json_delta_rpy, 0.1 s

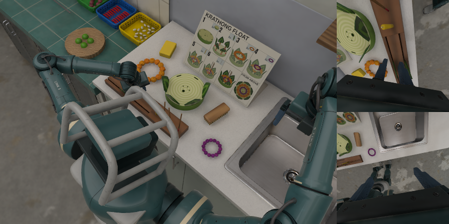R 371 -305 1456, 0 0 -100, 0 -100 0, 110. L 382 314 1055, 26 7 -96, -85 48 -20, 30. Base. Camera -86 -271 2109, 38 34 -86, 66 -75 0

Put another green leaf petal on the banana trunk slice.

{"left": {"position": {"x": -10.2, "y": 17.9, "z": -3.9}, "rotation": {"roll": 0.0, "pitch": -2.4, "yaw": 7.3}}}
